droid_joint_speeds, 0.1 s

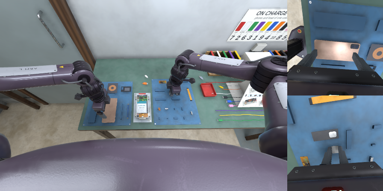R joints 79 34 -105 81 -67 -6 45, 508 -184 13, 0 0 -100, -100 -2 0, 18. L joints 89 53 -114 116 -68 -11 61, 385 217 59, 0 0 -100, 100 1 0, 104. Torso joints 768. Base. Head 0 60. Camera 123 0 659, 49 0 -87, 0 -100 0

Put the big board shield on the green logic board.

[0.08, -0.04, 0.08, 0.14, -0.16, -0.01, 0.17, 0.91, 0.00, 0.00, 0.00, 0.00, 0.00, 0.00, 0.00, 0.06, 0.000, 0.000, 0.000, 0.00, 0.00, 0.00]
